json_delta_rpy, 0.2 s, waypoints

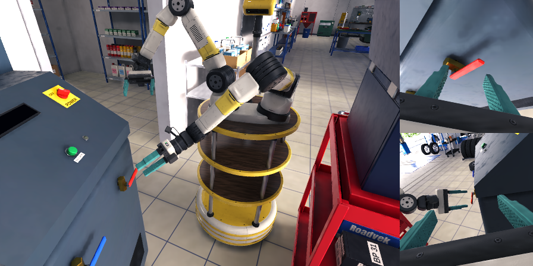R 306 -513 1065, 89 32 -34, 33 -94 -2, 110. L 593 -377 859, 61 -68 -41, -54 3 -84, 63. Camera 1187 -22 1405, -85 -19 -50, -22 97 1

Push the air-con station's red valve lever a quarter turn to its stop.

{"right": {"position": {"x": 0.1, "y": 0.2, "z": -0.1}, "rotation": {"roll": 0.0, "pitch": 0.0, "yaw": -0.1}}, "left": {"position": {"x": 10.0, "y": -22.4, "z": -12.2}, "rotation": {"roll": 0.0, "pitch": 0.0, "yaw": -0.2}}}
